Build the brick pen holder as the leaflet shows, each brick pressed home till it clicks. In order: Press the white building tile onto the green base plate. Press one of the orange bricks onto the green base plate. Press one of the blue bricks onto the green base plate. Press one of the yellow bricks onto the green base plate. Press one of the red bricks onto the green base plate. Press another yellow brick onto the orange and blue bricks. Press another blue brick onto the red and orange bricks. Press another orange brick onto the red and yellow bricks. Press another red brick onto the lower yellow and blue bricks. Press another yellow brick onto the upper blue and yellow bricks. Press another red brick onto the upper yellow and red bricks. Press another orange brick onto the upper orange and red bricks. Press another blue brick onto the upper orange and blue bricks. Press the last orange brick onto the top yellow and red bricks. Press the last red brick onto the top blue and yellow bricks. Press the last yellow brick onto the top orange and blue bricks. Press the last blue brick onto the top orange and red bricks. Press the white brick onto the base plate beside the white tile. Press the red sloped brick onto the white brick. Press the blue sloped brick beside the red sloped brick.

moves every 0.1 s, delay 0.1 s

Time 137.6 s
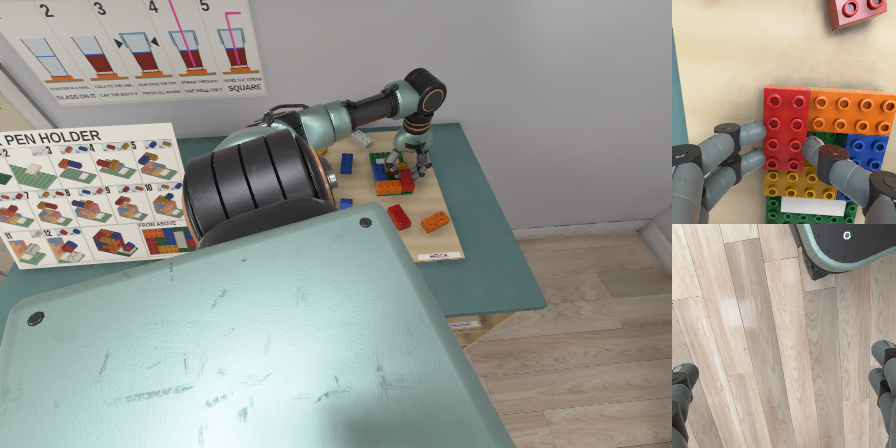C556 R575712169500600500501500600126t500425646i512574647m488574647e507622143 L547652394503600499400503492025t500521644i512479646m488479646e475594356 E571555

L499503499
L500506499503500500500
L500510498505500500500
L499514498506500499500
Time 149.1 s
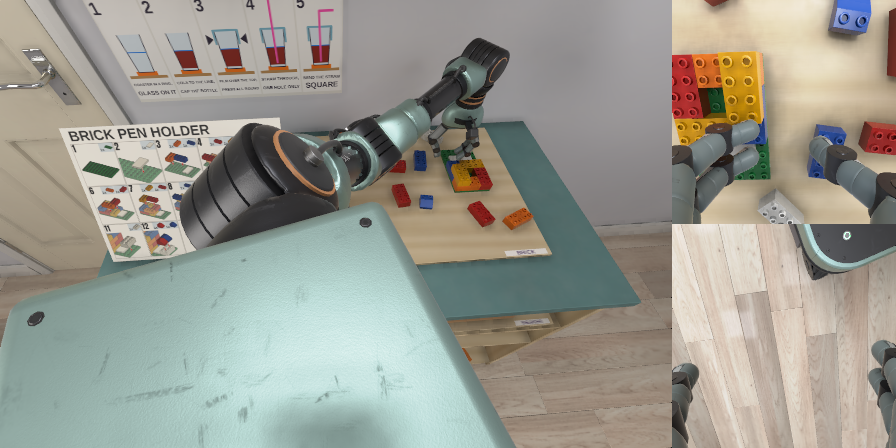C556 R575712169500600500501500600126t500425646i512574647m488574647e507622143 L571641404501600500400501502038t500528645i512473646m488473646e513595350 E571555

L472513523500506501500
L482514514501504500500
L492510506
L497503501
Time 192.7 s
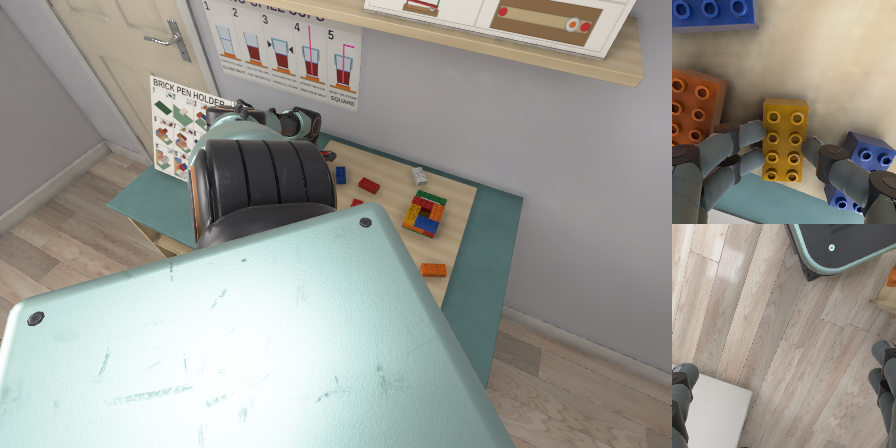C556 R575712169500600500501500600126t500425646i512574647m488574647e507622143 L480689419500600500493500400025t500521644i512479646m488479646e459588354 E571555

L508481495500501500500t500470485
L519479490500503500500
L535481481500505500500
L548483475500506499500
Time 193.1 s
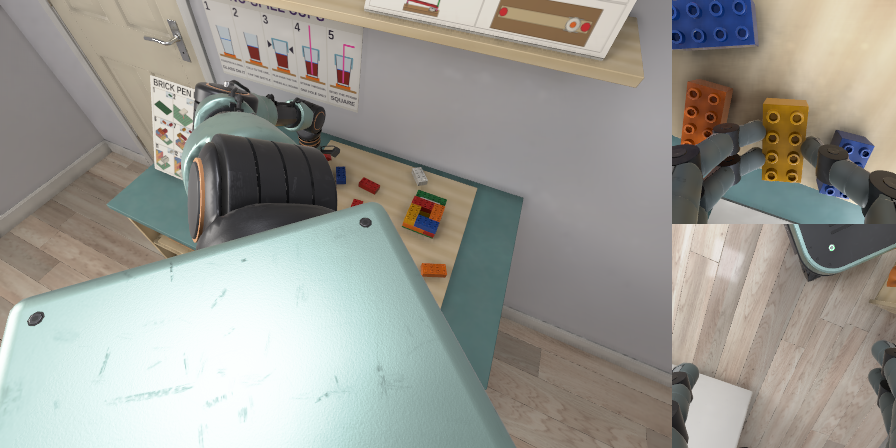C556 R576712169500600500501500600126t500425646i512574647m488574647e508622143 L484683417500600501491501400025t500521644i512479646m488479646e455580357 E571555

L555486471499507499500
L555488472499507500500
L556490472500508500500
L555491472500508500500
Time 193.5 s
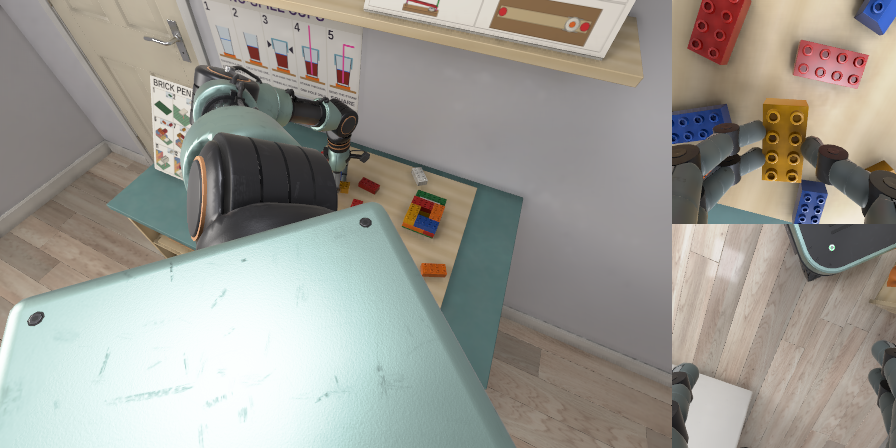C556 R575712169500600500501500600126t500425646i512574647m488574647e507622143 L505677406500600500481500402025t500521644i512479646m488479646e456577359 E571555

L554492472500507499500
L555493472500507499500
L556495472500508500500
L555497472500508500500
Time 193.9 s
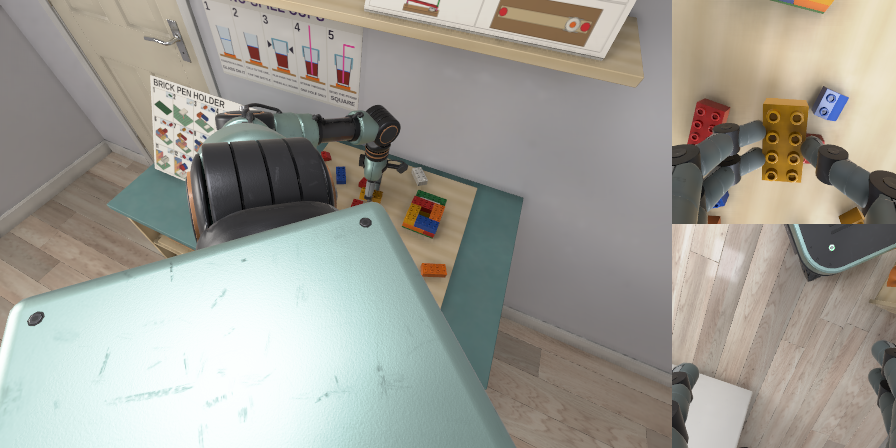C556 R576712169500600500501500600126t500425646i512574647m488574647e507622143 L529674395501600500470500404025t500521644i512479646m488479646e464593354 E571555

L554498472500507500500
L549498475501507500500
L537500480501506500500
L522502488
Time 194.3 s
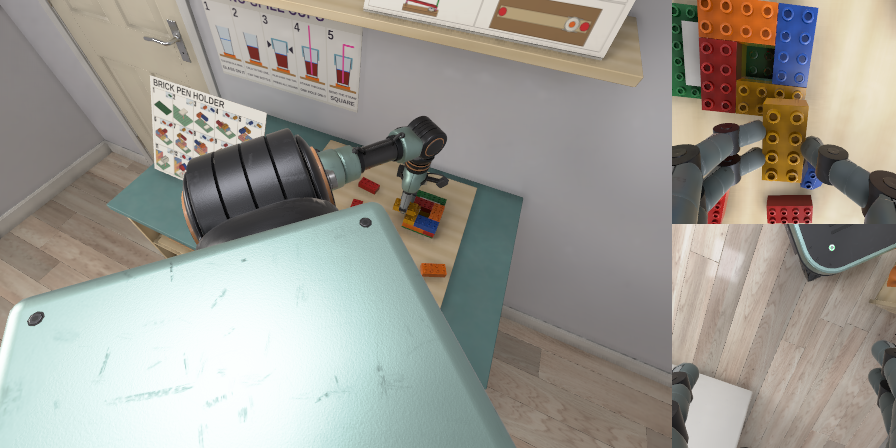C556 R575712169500600500501500600126t500425646i512574647m488574647e507622143 L552673384500600500460500408025t500521644i512479646m488479646e483609344 E571555

L509504494
L502506498
hold
hold
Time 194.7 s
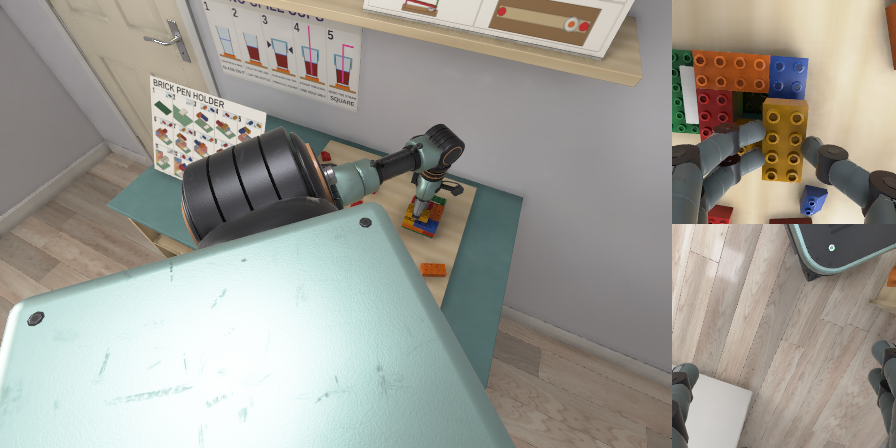C556 R575712169500600500501500600126t500425646i512574647m488574647e507622143 L558675381500600501458501409025t500521644i512479646m488479646e489612341 E571555

L499499499
hold
hold
L499499500500501500500
L499500499
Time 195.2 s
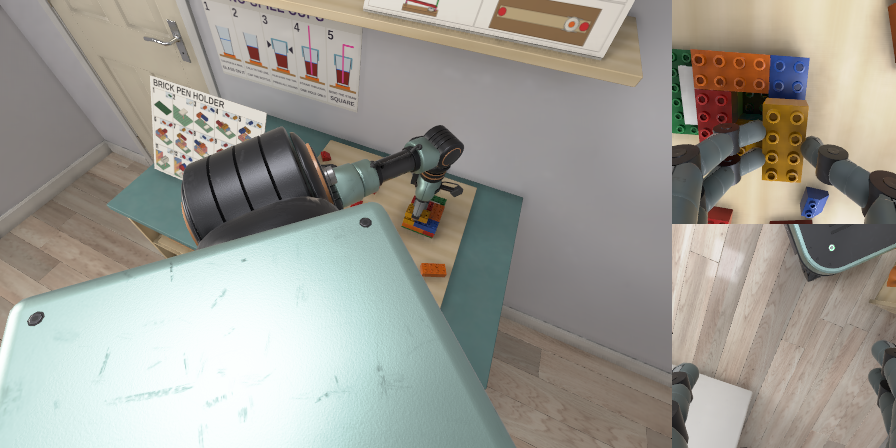C556 R575712169500600500501500600126t500425646i512574647m488574647e507622143 L558676381500600501458501409025t500521644i512479646m488479646e489613340 E571555

L499502498502501499500
L499503498
L499503498
L500505499
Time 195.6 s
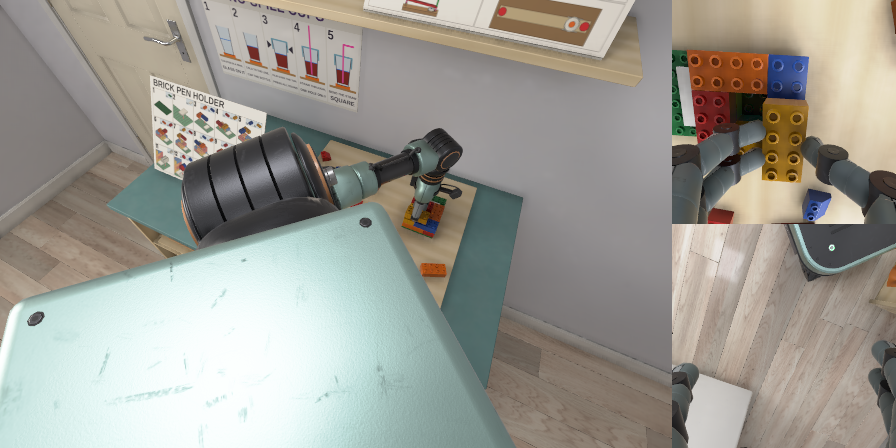C556 R575712169500600500501500600126t500425646i512574647m488574647e507622143 L558677381501600502456503410025t500521644i512479646m488479646e488613340 E571555

L500509499501500500500
L499511499
L499514499501500500500
L499516500501500500500
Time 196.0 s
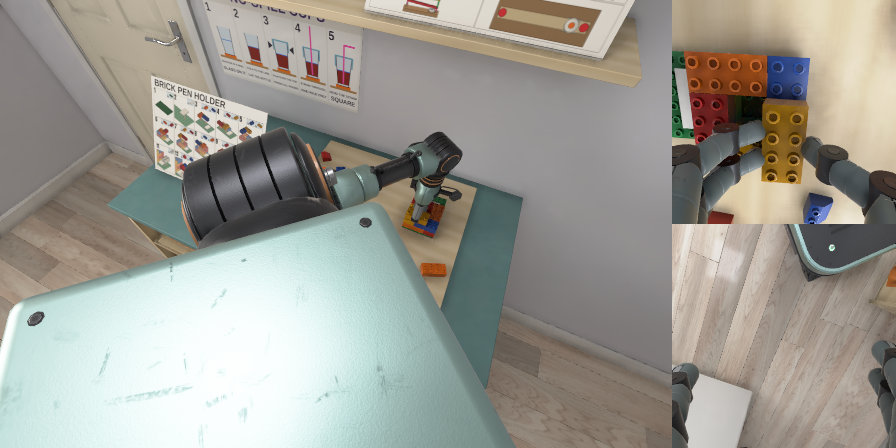C556 R576712170500600500501500600126t500425646i512574647m488574647e508622144 L559678381502600504456504410025t500521644i512479646m488479646e490614340 E571555

L499514500501500500500
L499514500501500500500
hold
hold
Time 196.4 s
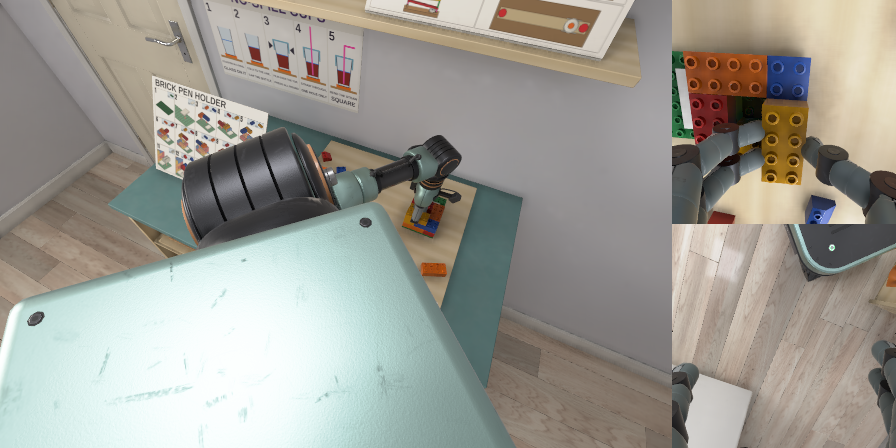C556 R576712170500600500501500600126t500425646i512574647m488574647e508622145 L559679382502600507456507410025t500521644i512479646m488479646e490615340 E571555

L499507500498500501500t500477490i500519493m500519493
L499502500497500501500t500492497i500507498m500507498
L499499500497500501500t500501500i500499500m500499500
L499497500498500501500t500502500i500498500m500498500
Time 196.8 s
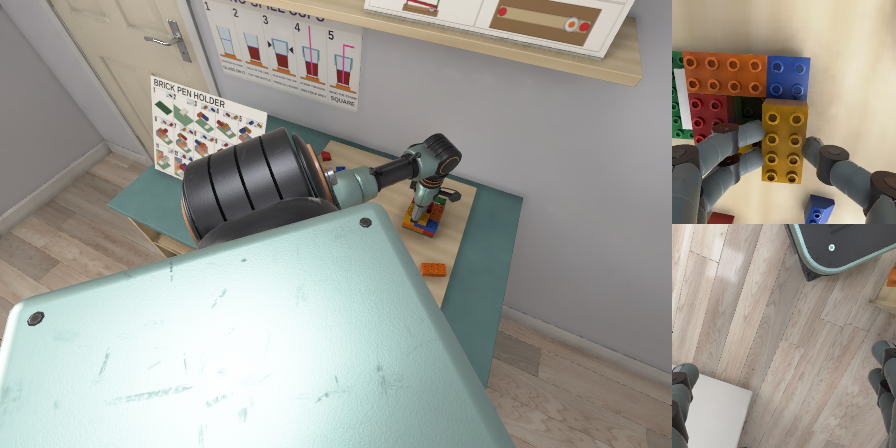C556 R575712169500600500501500600126t500425646i512574647m488574647e507622144 L558679381502600505456505410026t500522644i512478646m488478646e489614339 E571555

Lt500502500i500497500m500497500
L499495499
L499487499t500501500
L498480500500501500500i500498500m500498500
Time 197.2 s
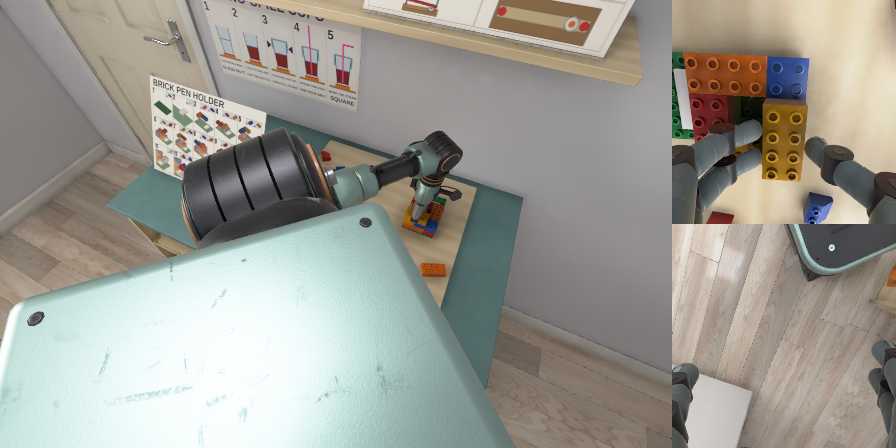C556 R575712169500600500501500600126t500425646i512574647m488574647e507622143 L558677380501600503456503410032t500524644i512475646m488475646e489614339 E571555

L493481502499506500500t500502501
L485486504499514500500t500503501i500498501m500498501
L472492509499526500500
L461497513499536500500t500502501
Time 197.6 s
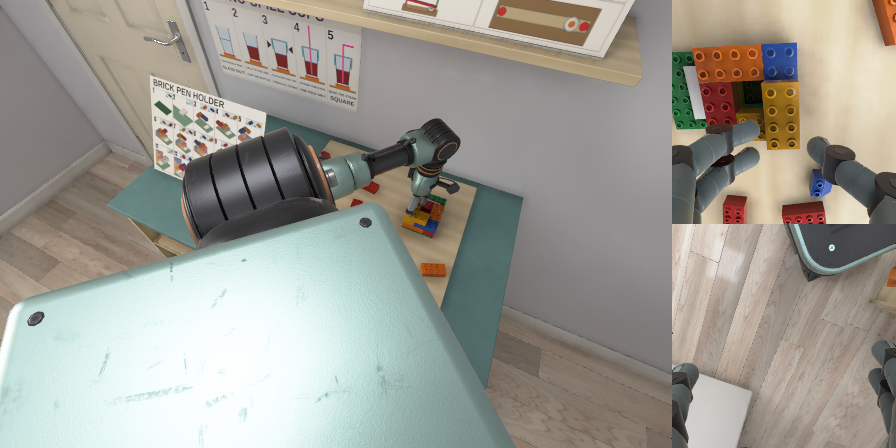C556 R575712169500600500501500600126t500425646i512574647m488574647e507622143 L554671382501600502443503418036t500527645i512473646m488473646e484610343 E571555

L456501514499541500500
L455505515499543500500
L457509514499542501500
L457512514500541501500
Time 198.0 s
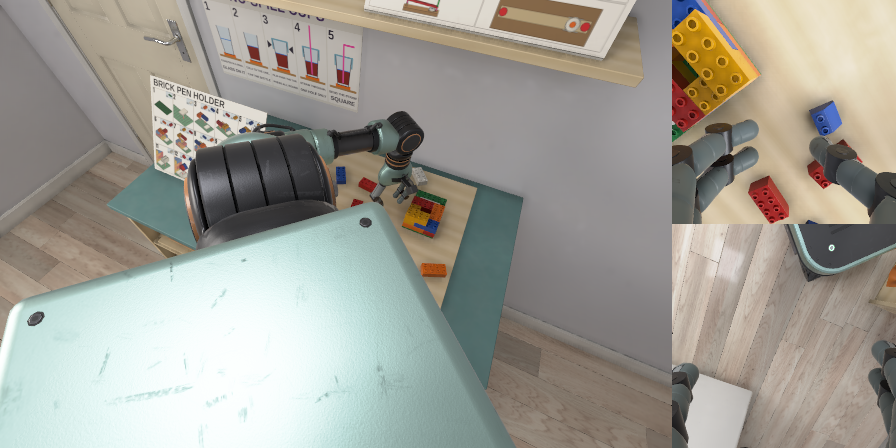C556 R576712169500600500501500600126t500425646i512574647m488574647e507622143 L536672388502600500407502465038t500528646i512473647m488473647e468599351 E571555

L458513514500541501500
L461513513500539501500
L470512510500530500500
L481510505500518500500
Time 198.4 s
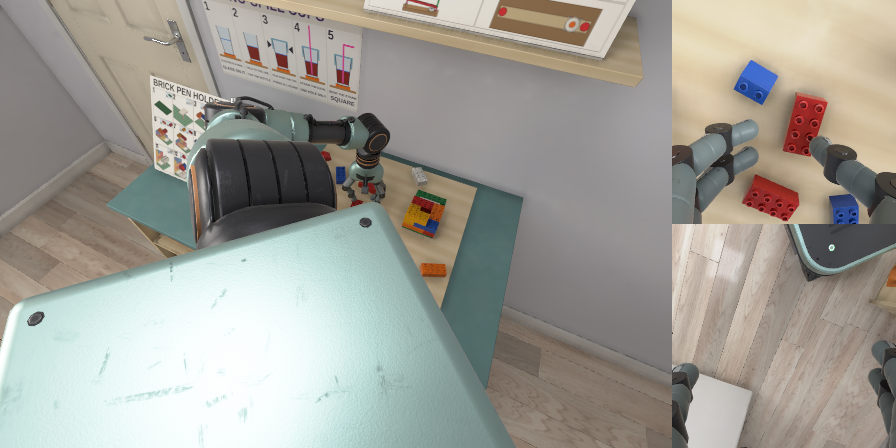C556 R575712169500600500501500600126t500425646i512574647m488574647e507622143 L519678394500600500402500521038t500528646i512473647m488473647e458587355 E571555

L491506502
L498501499500502500500
L500499499
hold
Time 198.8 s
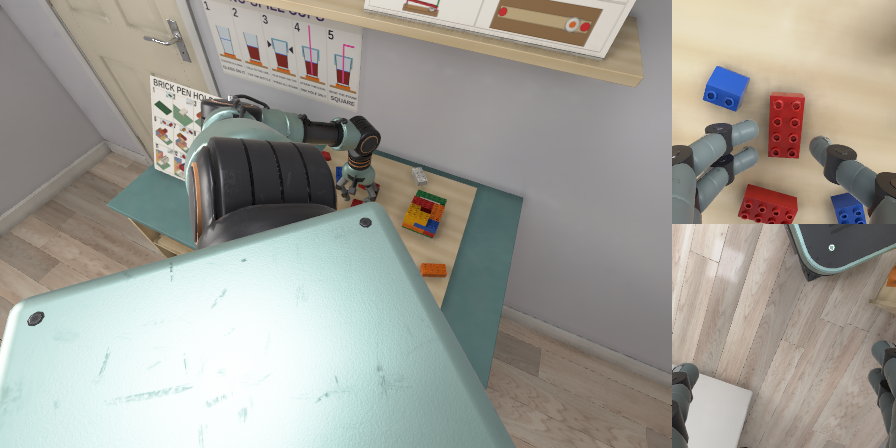C556 R575712169500600500501500600126t500425646i512574647m488574647e507622143 L516680395501600500405501532038t500528646i512473647m488473647e457586355 E571555

L499501499
L499511500
L499522500500501500500t500495500i500505500m500505500
L500522499m500506500
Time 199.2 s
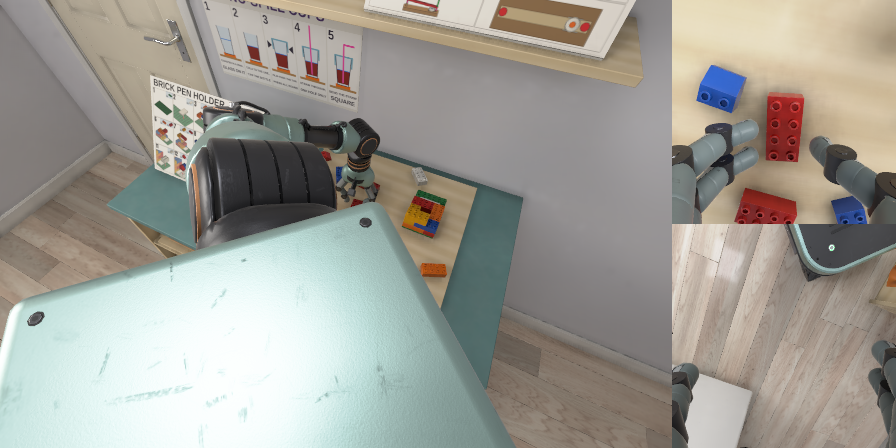C556 R575712169500600500501500600126t500425646i512574647m488574647e507622143 L516684395501600499405501532038t500528646i512473647m488473647e457589354 E571555

L500513499t500494500i500505500m500506500
L500506499t500495500i500505500m500506500
Lt500499500i500501500m500501500
Lt500487495i500510497m500510497
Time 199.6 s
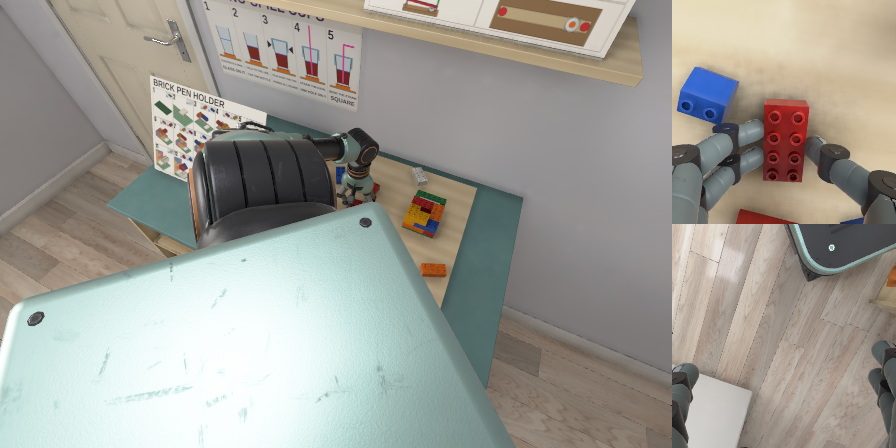C556 R575712169500600500501500600126t500425646i512574647m488574647e507622143 L516689395501600499405501533029t500524646i512478647m488478647e460596350 E571555

Lt500474489i500519493m500519493
Lt500466482i500526489m500527488
Lt500468483
L500497499t500468483i500526489m500527488
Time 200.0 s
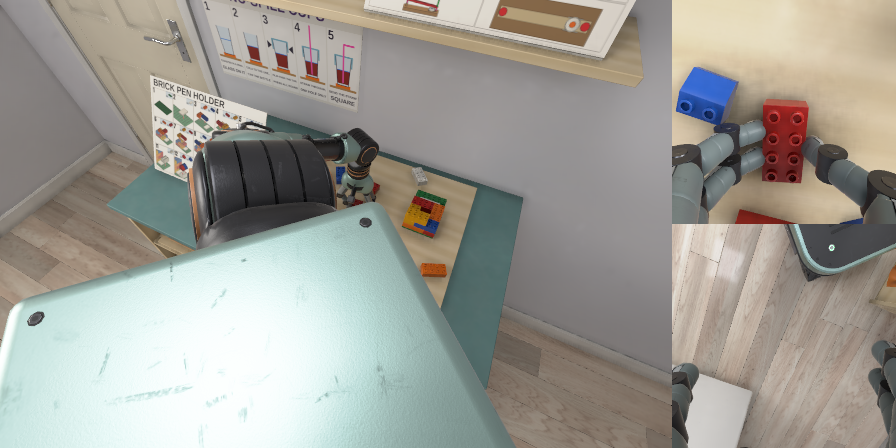C556 R575712169500600500501500600126t500425646i512574647m488574647e507622143 L516689395501600499405501533025t500521645i512479646m488479647e460596350 E571555

L500489499
L501480499t500469484
L508474499
L519473498500501500500
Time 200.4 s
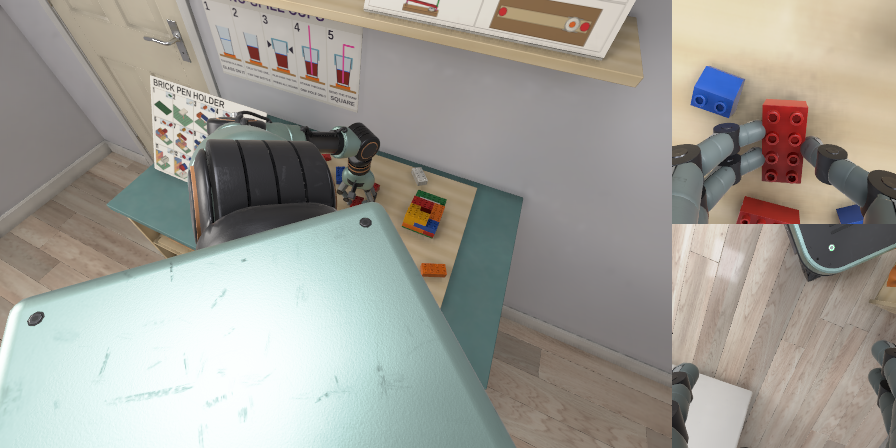C556 R575712169500600500501500600126t500425646i512574647m488574647e507622143 L516684395501600500405501533025t500521645i512479646m488479647e458592352 E571555

L536474498500503500500
L551476497500504500500
L558478497500504500500
L557481497500505500500
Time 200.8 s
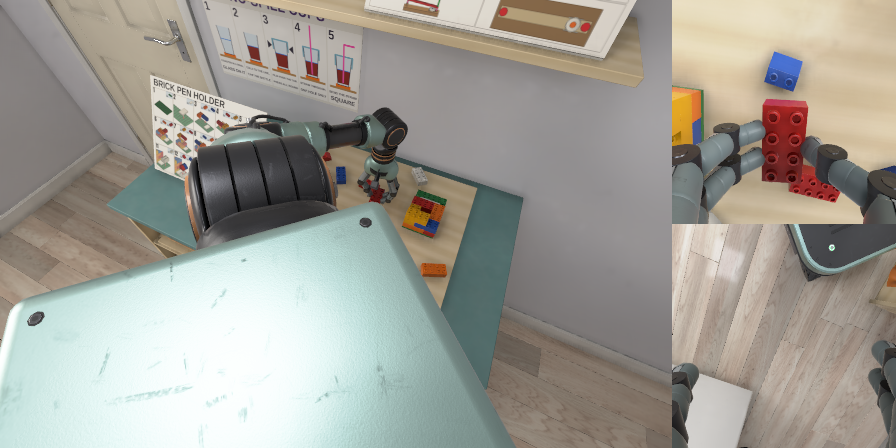C556 R576712169500600500501500600126t500425646i512574647m488574647e507622143 L533674395501600500407501537025t500521645i512479646m488479647e466595353 E571555

L557486497500505500500
L551491497500504500500
L539495497
L523499498501502500500
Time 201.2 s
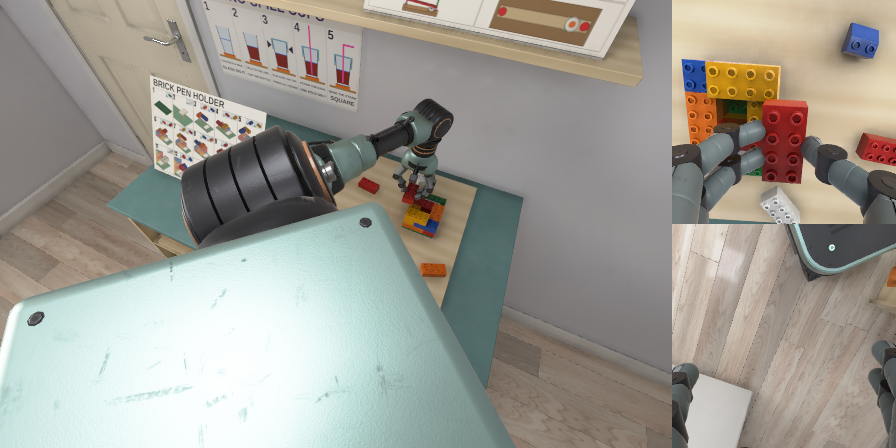C556 R575712169500600500501500600126t500425646i512574647m488574647e507622143 L556669394501600498409501542025t500521645i512479646m488479647e489606348 E571555

L510503498
L502505499
L499503500
hold
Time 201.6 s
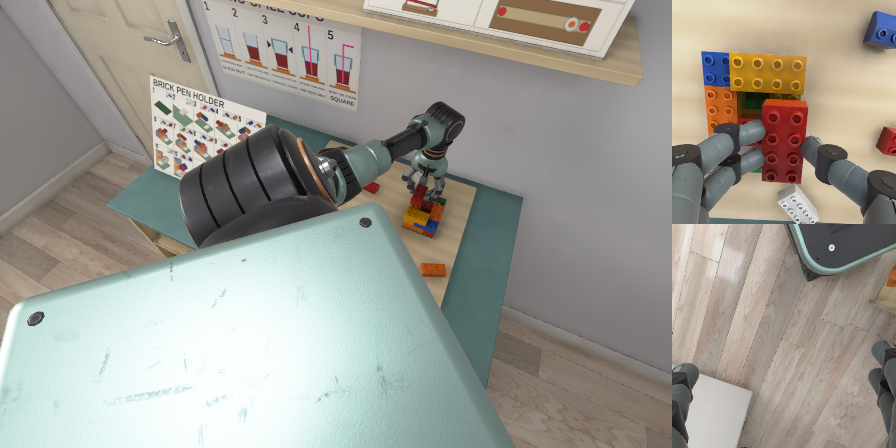C556 R575712169500600500501500600126t500425646i512574647m488574647e507622143 L560671394500600499410501544025t500521645i512479646m488479647e497607345 E571555

hold
L500503499499500499500
L499507499498500498500
L499510498
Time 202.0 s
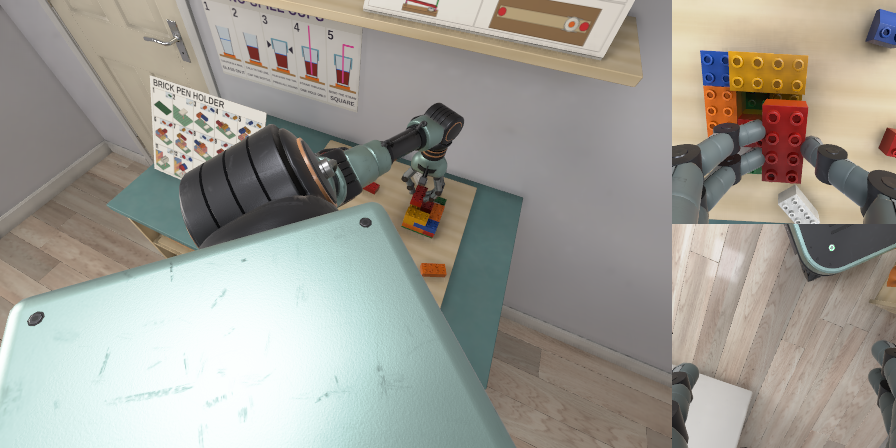C556 R575712169500600500501500600126t500425646i512574647m488574647e507622143 L560672394501600498410502544025t500521645i512479646m488479647e497607345 E571555

L498511498
L498510498
L499505498
L499503498
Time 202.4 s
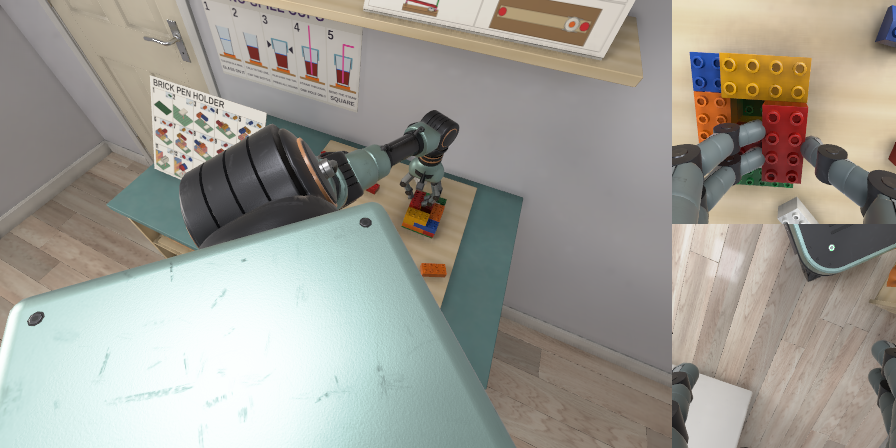C556 R575712169500600500501500600126t500425646i512574647m488574647e507622143 L560676393502600497410503544025t500521645i512479646m488479647e498608344 E571555

L499504499
L499507499
L499510499
L499514499500500499500
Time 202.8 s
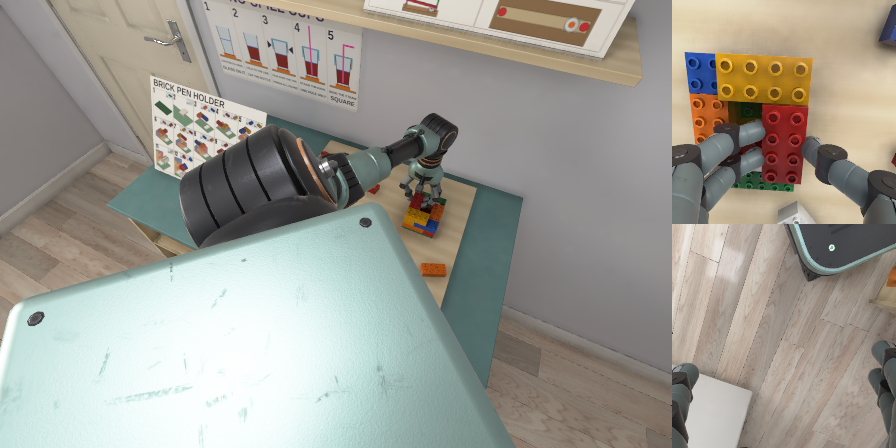C556 R575712169500600500501500600126t500425646i512574647m488574647e507622144 L560678394502600498410503544025t500521645i512479646m488479646e499608344 E571555

L499518499499500499500
L499518500498500499500
L499515500498500498500
hold
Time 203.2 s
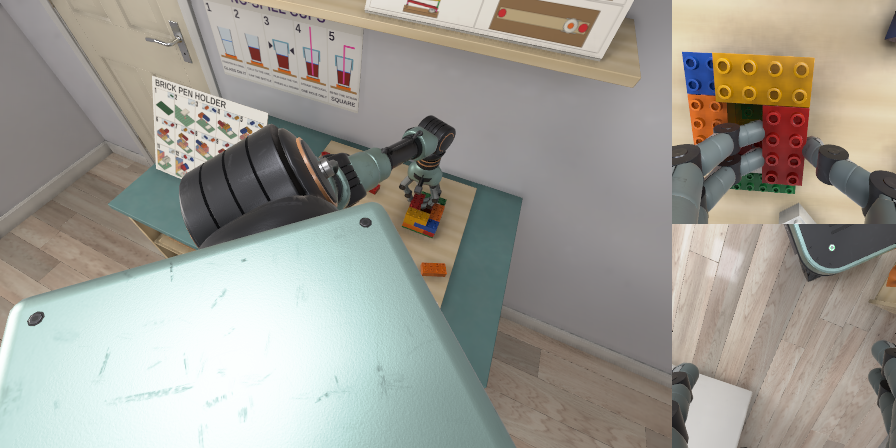C556 R576712170500600500501500600126t500425646i512574647m488574647e508622145 L561679395505600498410506544025t500521644i512479646m488479646e500608346 E571555

L499515500
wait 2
L499508500499500502500t500483494i500513496m500514496
L499503499500500503500t500499500i500501500m500501500
L500500499t500501500i500499500m500499500
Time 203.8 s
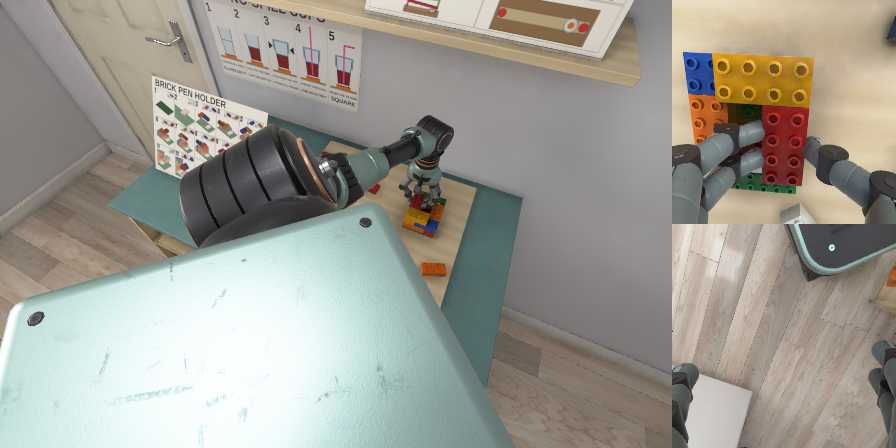C556 R576712170500600500501500600126t500425646i512574647m488574647e508622145 L561679395505600497410506544025t500521644i512479646m488479646e499608346 E571555

L499497499500500502500t500502500i500498500m500498500
L499496499t500503500i500497500m500497500
L499494499
L499486499
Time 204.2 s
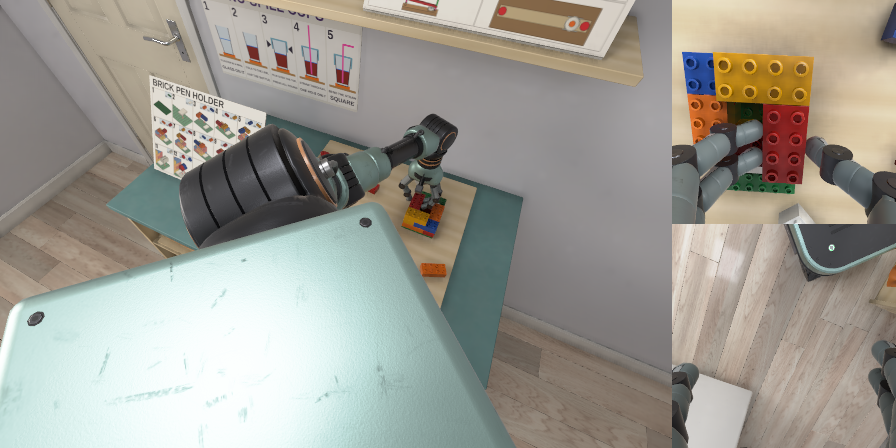C556 R575712169500600500501500600126t500425646i512574647m488574647e507622143 L560678393502600497410503544031t500525645i512476646m488476646e498608344 E571555

L499478498501499500500i500498500m500498500
L500479493500493500500t500501500m500498500
L501485486500484500500t500502500i500498500m500498500
L502492475500471500500
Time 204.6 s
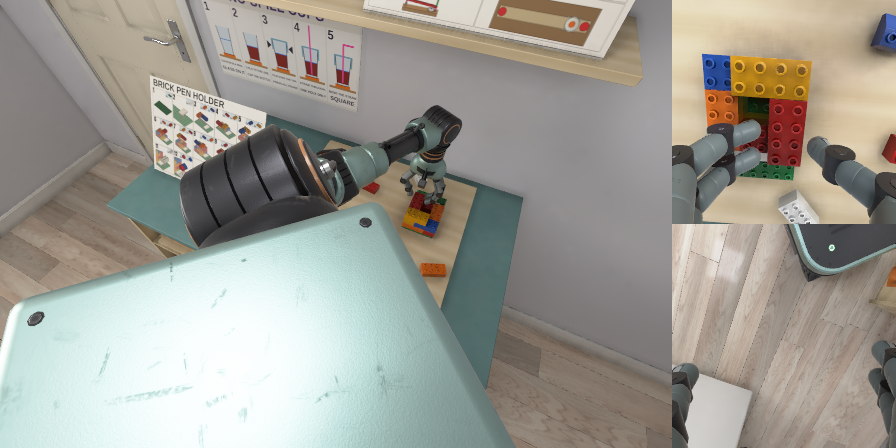C556 R575712169500600500501500600126t500425646i512574647m488574647e507622143 L560671392502600498408503540035t500526645i512474646m488474646e496607345 E571555

L503495464500461501500
L504499459500455501500
L505503458500453501500
L505506457500451500500
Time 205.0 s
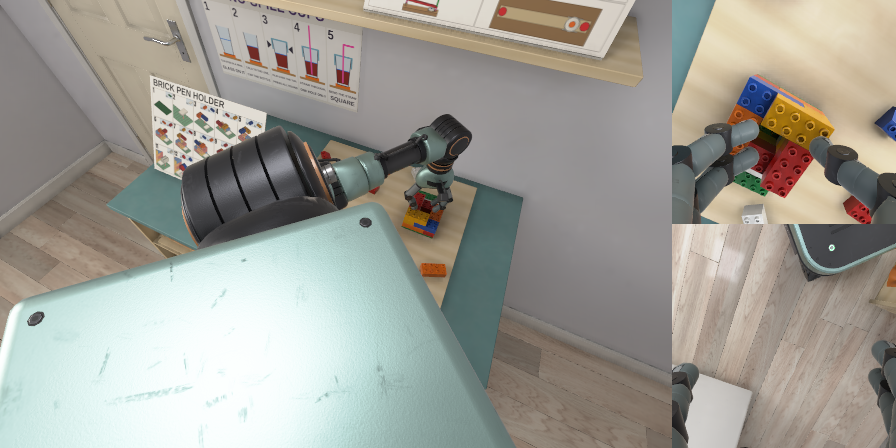C556 R575712169500600500501500600126t500425646i512574647m488574647e507622143 L562670379502600500401502490038t500528645i512473646m488473646e491612341 E571555

L505508457500451500500
L505511458499452501500
L505513458499452501500
L504513460500454500500
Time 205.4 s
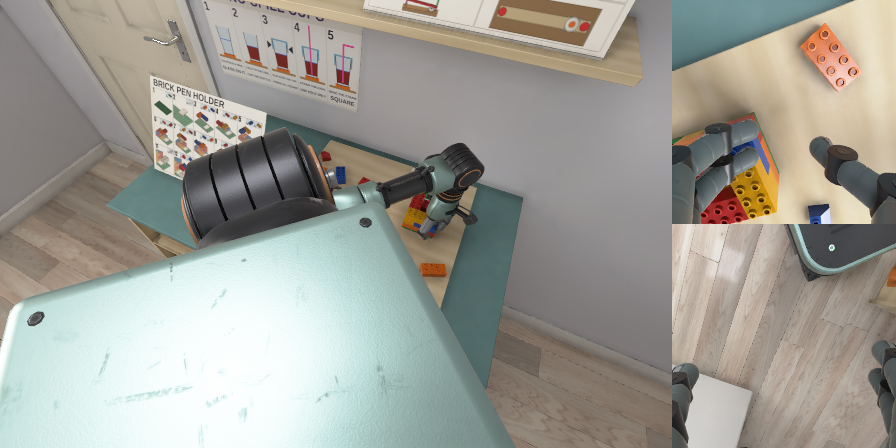C556 R575712169500600500501500600126t500425646i512574647m488574647e507622143 L564673361501600501432501427038t500528645i512473646m488473646e490620331 E571555

L504512462500456500500
L503511470499465500500
L502509482499479500500
L500506491500490500500
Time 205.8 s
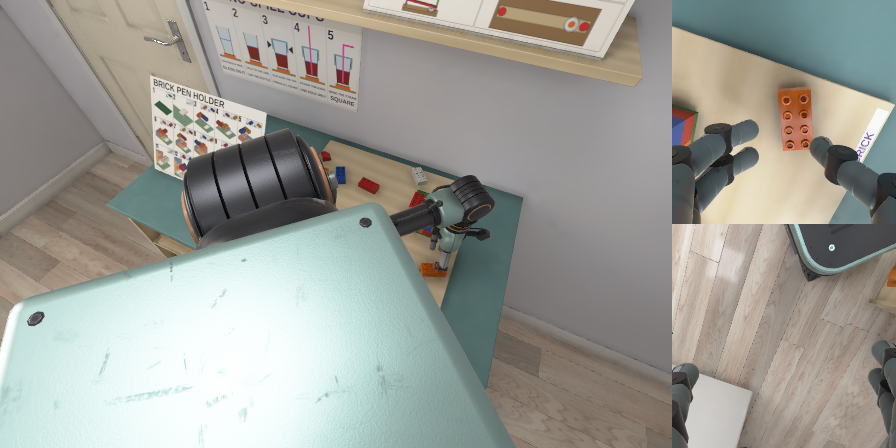C556 R575712169500600500501500600126t500425646i512574647m488574647e507622144 L566679346500600501487501401038t500528645i512473646m488473646e492626318 E571555

hold
hold
hold
hold
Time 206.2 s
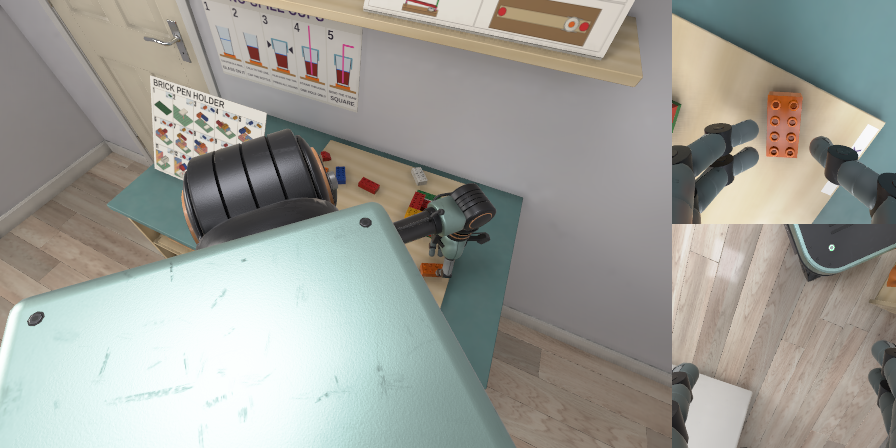C556 R575712169500600500501500600126t500425646i512574647m488574647e507622143 L567680343500600501496501400038t500528645i512473646m488473646e492627316 E571555

hold
hold
L499500500
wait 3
L499512501
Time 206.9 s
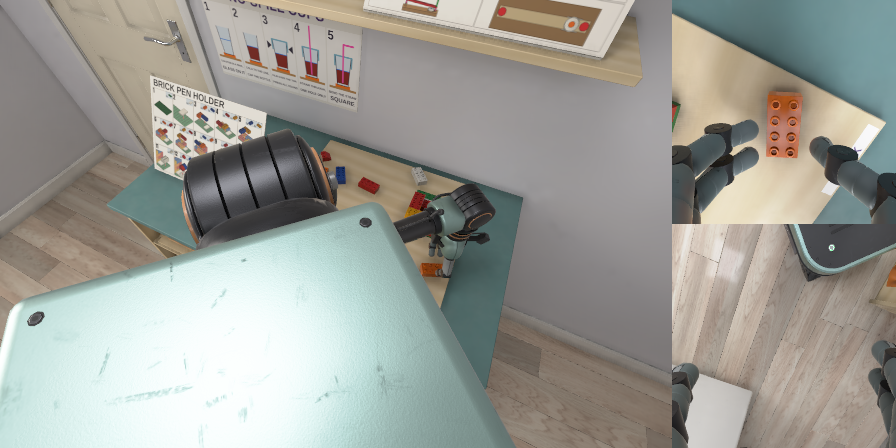C556 R575712169500600500501500600126t500425646i512574647m488574647e507622143 L567681343500600501495501400038t500528645i512473646m488473646e492627316 E571555

L499524501t500497500i500503500m500504500
L499522500i500504500
L499513500t500496501m500504501
L499505500t500497501i500504501m500504501
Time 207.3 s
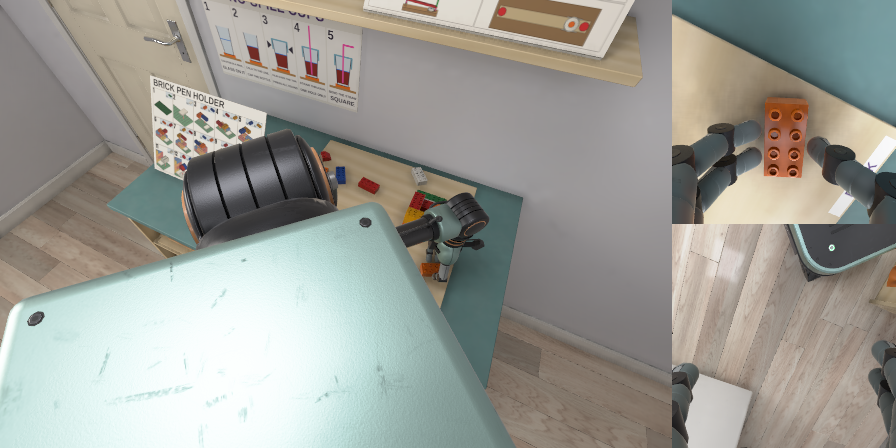C556 R575712169500600500501500600126t500425646i512574647m488574647e507622143 L566689344500600500495500400033t500526645i512476646m488476646e492627314 E571555

Lt500496500i500504500m500505500
Lt500499500i500504500m500506499
Lt500494498i500504499m500506498
Lt500481493i500513496m500514495
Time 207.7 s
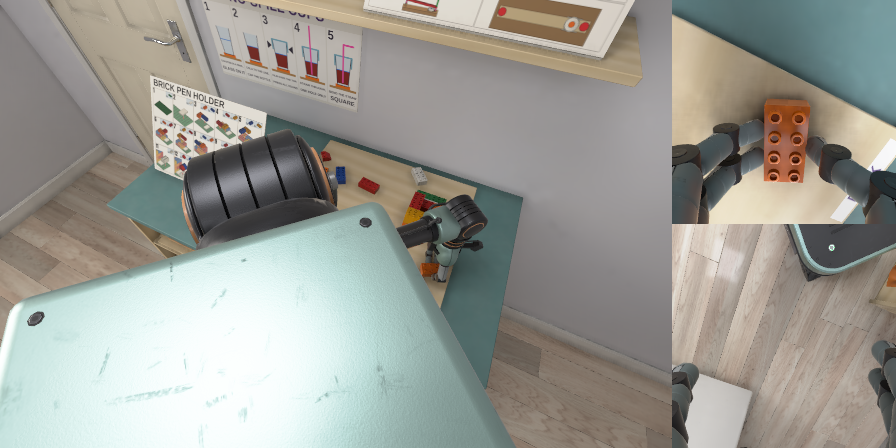C556 R575712169500600500501500600126t500425646i512574647m488574647e507622143 L566690344500600501495501400029t500525646i512478647m488479647e493627314 E571555

Lt500469485i500522491m500523490
L499498500t500467483i500525490m500526489
L499489500i500525489
L499478501
